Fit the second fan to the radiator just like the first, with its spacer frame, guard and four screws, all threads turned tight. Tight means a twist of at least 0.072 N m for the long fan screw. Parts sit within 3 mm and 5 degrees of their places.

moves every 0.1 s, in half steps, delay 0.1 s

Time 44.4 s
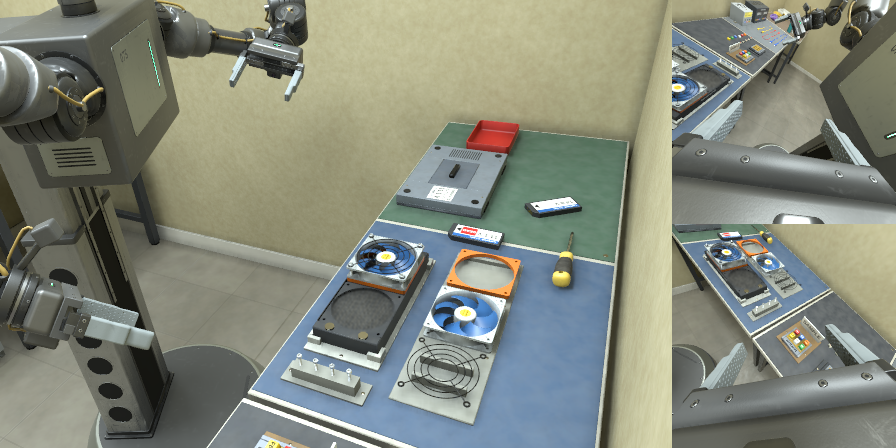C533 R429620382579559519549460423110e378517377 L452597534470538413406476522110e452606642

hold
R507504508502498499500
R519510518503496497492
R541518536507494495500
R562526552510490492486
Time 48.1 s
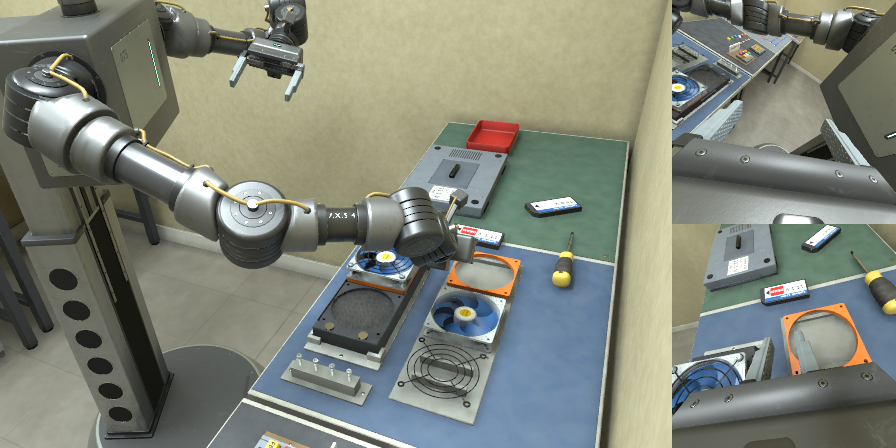C533 R546663475534562571590500457030e462606418 L452597534470538413406476522110e452606642

hold
hold
hold
hold
R503518501
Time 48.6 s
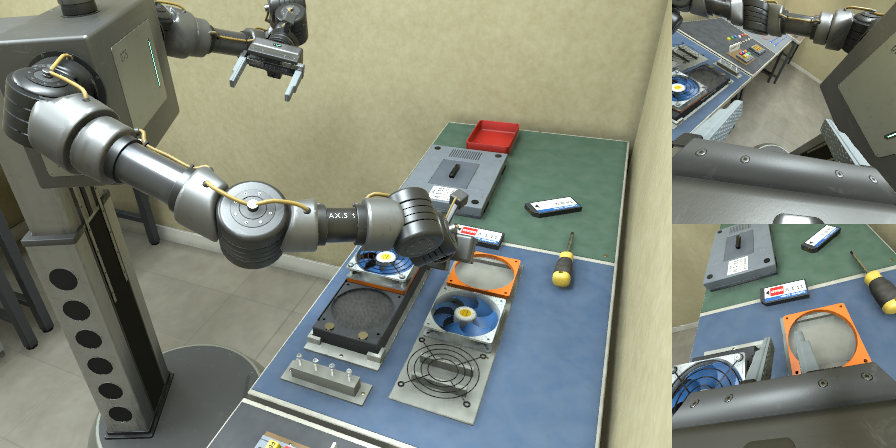C533 R546663475534562571590500457030e462606418 L452597534470538413406476522110e452606642

R504536505
R509548518
R514544527
R511536526
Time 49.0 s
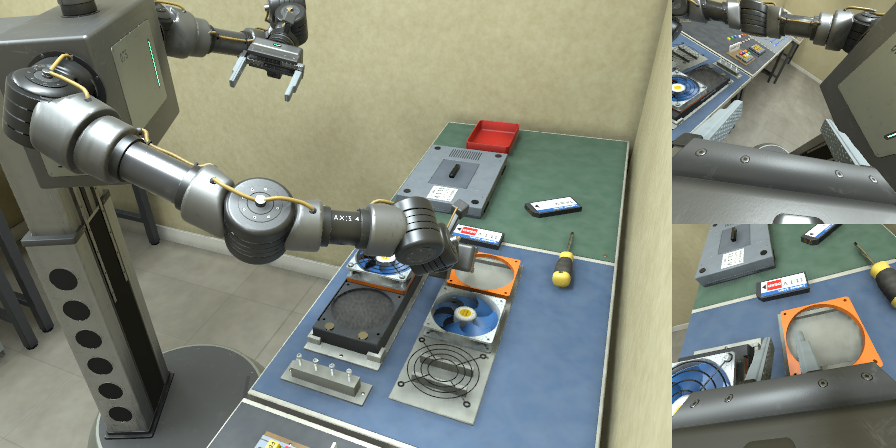C533 R547670477534561571590500457030e463607423 L452597534470538413406476522110e452606642

R508524516
R505512507500502500500
hold
hold
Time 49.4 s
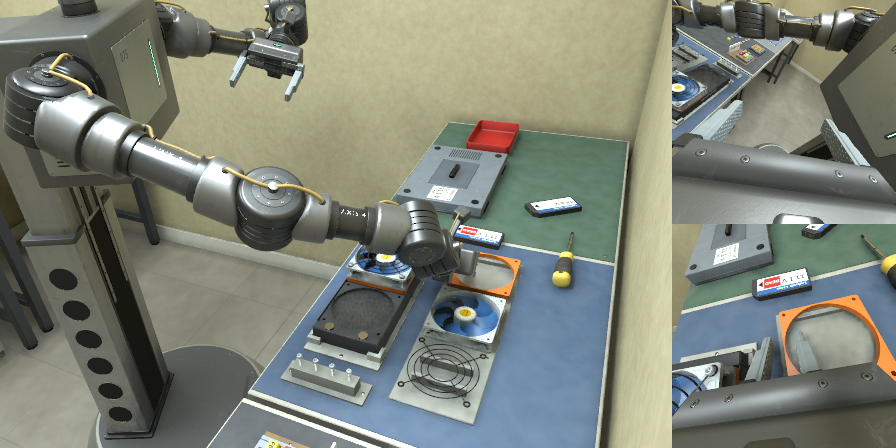C533 R548674480534561571590500456030e466607431 L452597534470538413406476522110e452606642

R498500501500500500470
hold
R500500500
hold
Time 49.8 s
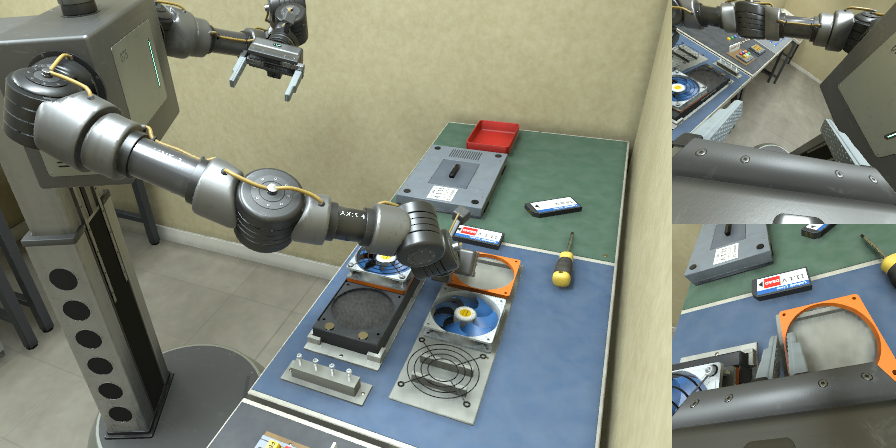C533 R548674480534561571590500456004e466608430 L452597534470538413406476522110e452606642

hold
hold
R500482500
R498464501
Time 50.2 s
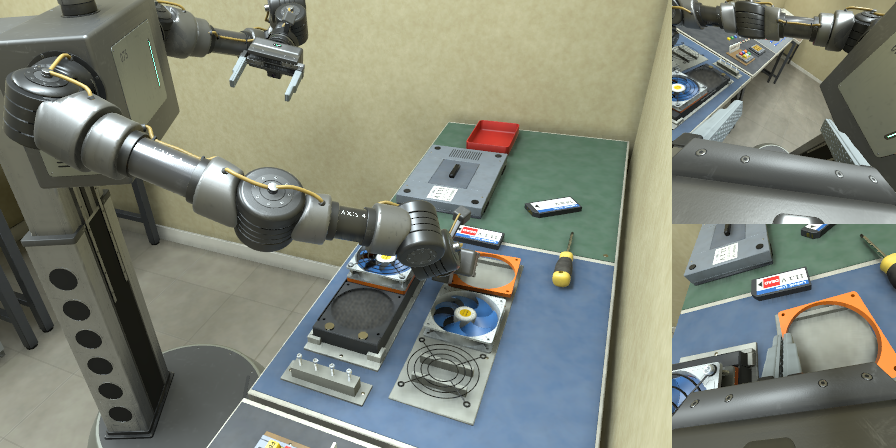C533 R548674480534562571590500456002e466608431 L452597534470538413406476522110e452606642

R490446495
R477438489
R454432478
R429436468
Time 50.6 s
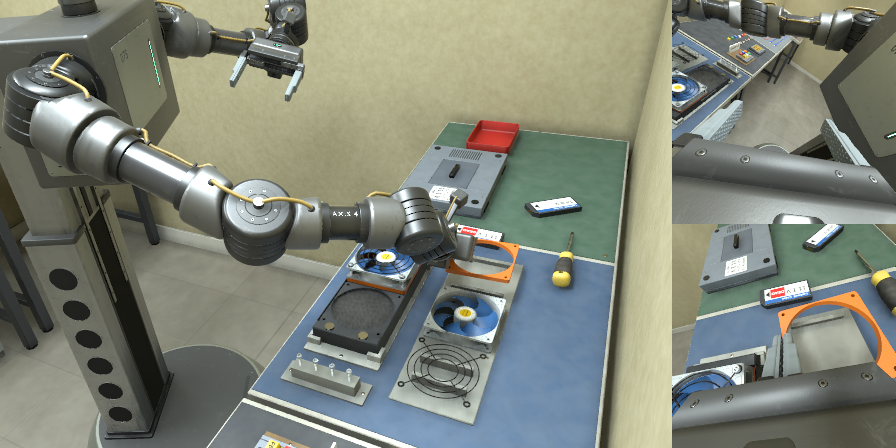C533 R546664479535562571590500456002e463607422 L452597534470538412406476522110e452606642

R406460458
R393482452503498501500
R386496450503498503500
R383500449
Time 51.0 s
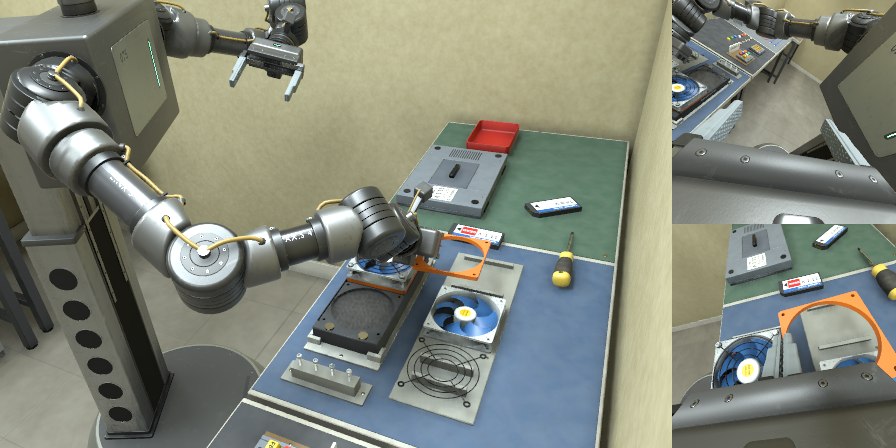C533 R527656470535562571590500456002e448611401 L452597534470538413406476522110e452606642

R386500450
R386500450503500503500
R384500451
R389502453
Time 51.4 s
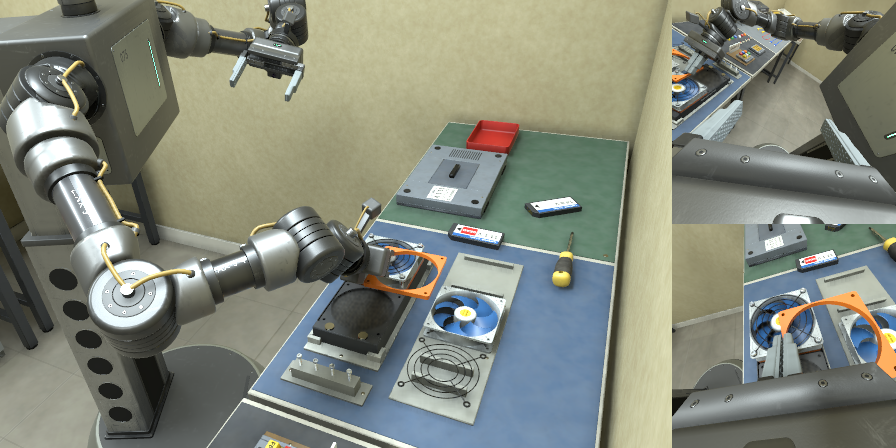C533 R504656460534561571589502455002e429613384 L452597534470538412406476522110e452606642

R404508458501498502500
R423518469
R457534488
R486546503
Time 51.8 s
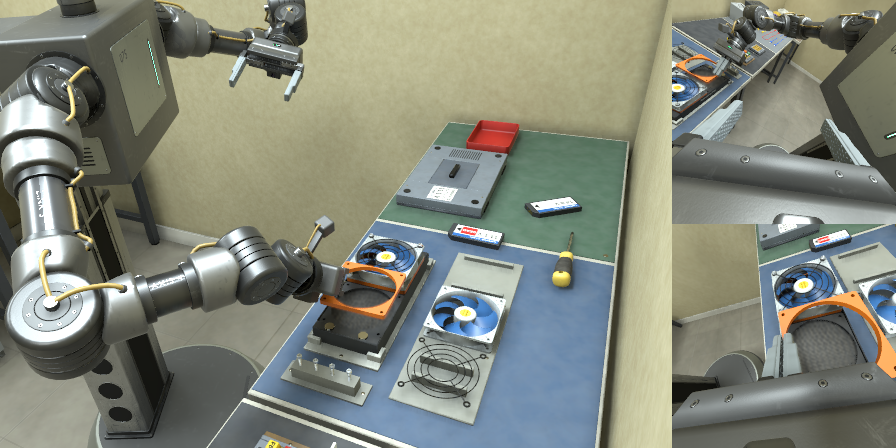C533 R486658452533562572590503456002e411608373 L452597534470538413406476522110e452606642

R502548510501500502500
R505540507
R501522504
R501508502
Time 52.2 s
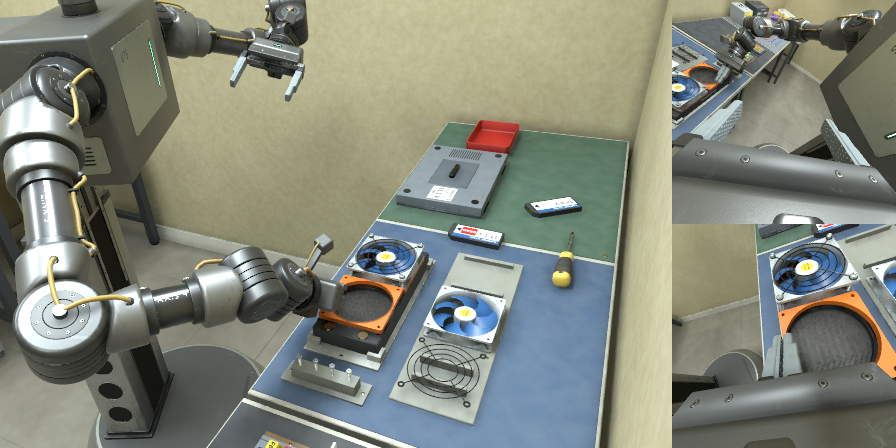C533 R486667453532561572590504456002e410612374 L453597534470538413406476522110e452606642

hold
hold
hold
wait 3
R501500502499502498500
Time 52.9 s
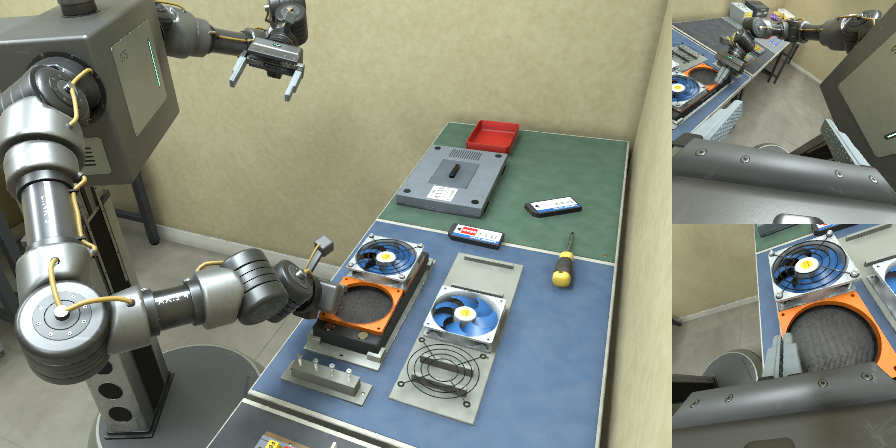C533 R486667454532562572590504456002e410613375 L452597534470538413406476522110e452606642

R503504503499506496500
R501506504
R501508502
hold
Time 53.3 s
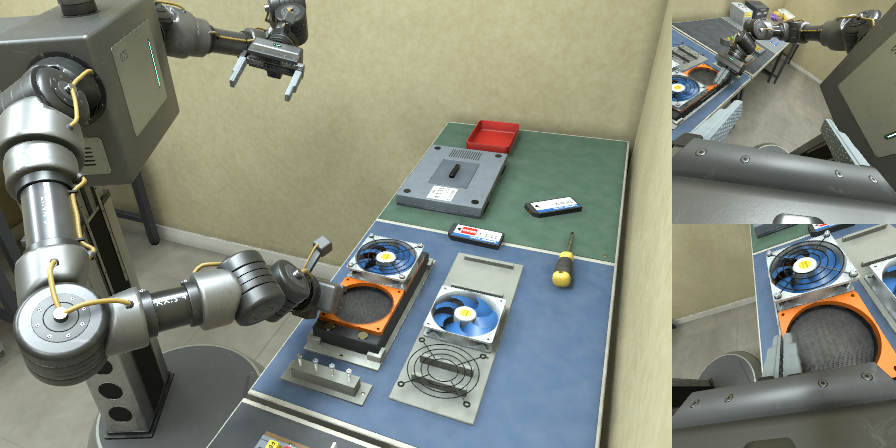C533 R487668454535561571589502454002e409613375 L452597534470538413406476522110e452606642

hold
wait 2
R500500500500500500510
hold
hold
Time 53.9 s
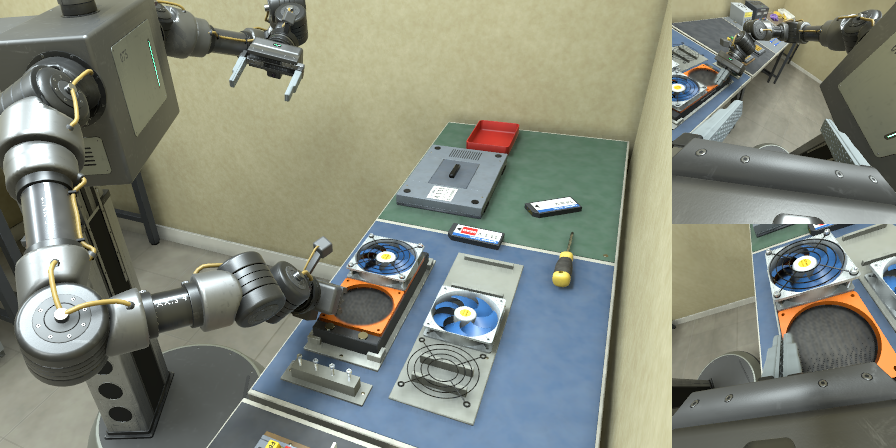C533 R487669454535561571589503454002e409614375 L452597534470538413406476522110e452606642

hold
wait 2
R497490499
R496472495
R503450490500502500503
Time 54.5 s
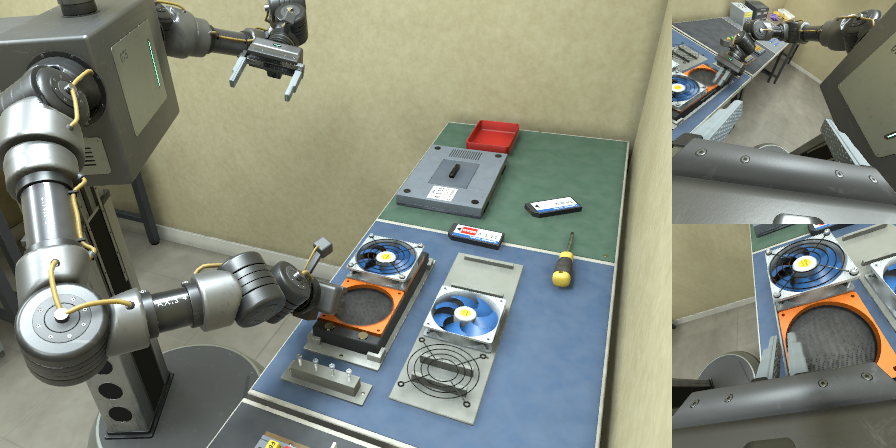C533 R487668454535561571589503454012e409613375 L452597534470538413406476522110e452606642

R512434485500506500500
R539440479499512498512
R578464474499520498500
R609488471501528497509
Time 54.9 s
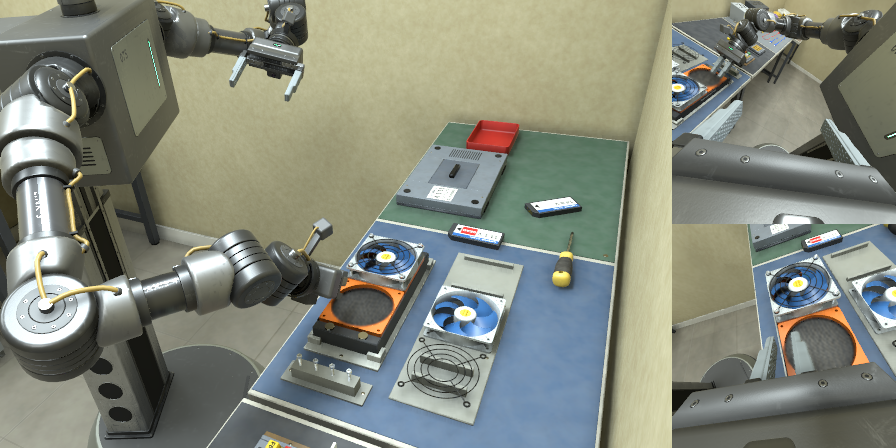C533 R490657451539561569587502450024e410608372 L452597534470538413406476522110e452606642

R623498470501532497500
R627500469501534497510
R627498469501534496500
R621504471501532496506
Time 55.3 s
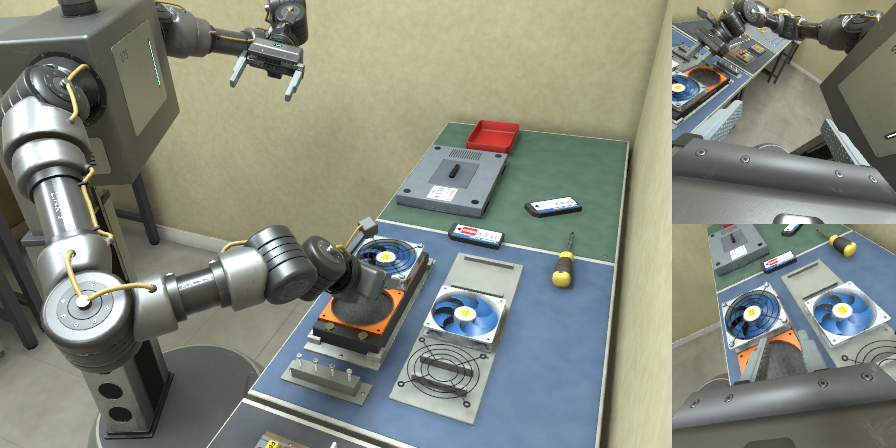C533 R513656445552560560575501434043e420612378 L453597534470538413406476522110e452606642

R609514473499528498500
R588528479499520498500
R562538484499512498500
R543542489499506498500
